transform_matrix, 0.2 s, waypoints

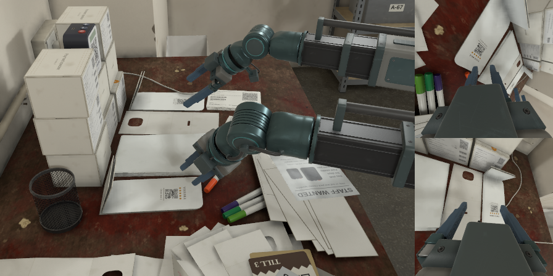R 670 -460 82, 66 -32 -68, -13 -94 32, 80. L 676 -150 58, 39 -49 -78, 59 -52 62, 28. Camera 689 524 621, -5 -82 -58, -100 6 0
right matrix: 0.739 -0.125 0.662 0.670 0.125 -0.940 -0.317 -0.460 0.662 0.317 -0.679 0.082; gripper: 0.080
left matrix: 0.704 0.593 0.390 0.676 0.704 -0.515 -0.488 -0.150 -0.089 0.618 -0.781 0.058; gripper: 0.028

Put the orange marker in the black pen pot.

left matrix: 0.666 0.717 0.206 0.663 0.682 -0.475 -0.556 -0.160 -0.301 0.511 -0.805 0.051
